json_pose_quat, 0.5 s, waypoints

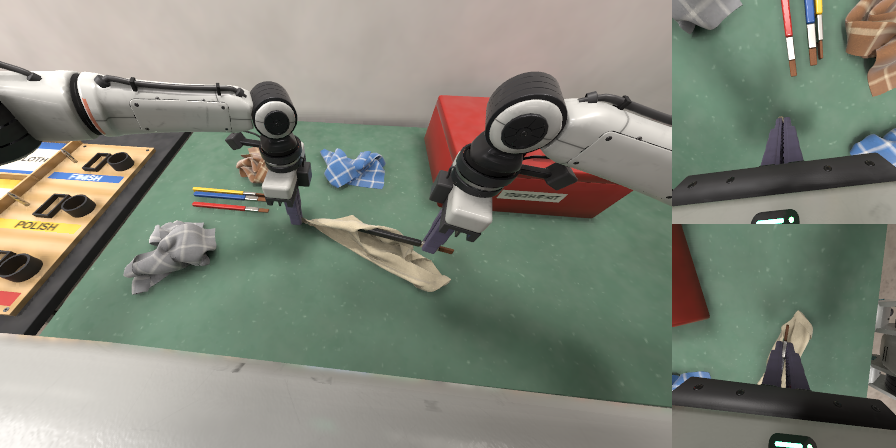R 392 -150 880, 1 3 -100, -97 26 0, 7. L 465 133 827, 0 0 -100, 100 -1 0, 2. Base. Head 6 54. Camera 142 7 1268, 58 6 -81, 10 -99 0
{"right": {"position": [0.392, -0.150, 0.880], "rotation": [0.012, -0.608, 0.794, 0.010], "gripper": 0.007}, "left": {"position": [0.465, 0.133, 0.827], "rotation": [0.000, -0.712, -0.702, -0.001], "gripper": 0.002}, "base": [0.000, 0.000, 0.000], "head": [0.101, 0.949]}

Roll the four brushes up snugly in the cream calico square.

{"right": {"position": [0.389, -0.163, 0.880], "rotation": [0.014, -0.610, 0.792, 0.011], "gripper": 0.004}, "left": {"rotation": [0.001, -0.715, -0.699, 0.003], "gripper": 0.000}}
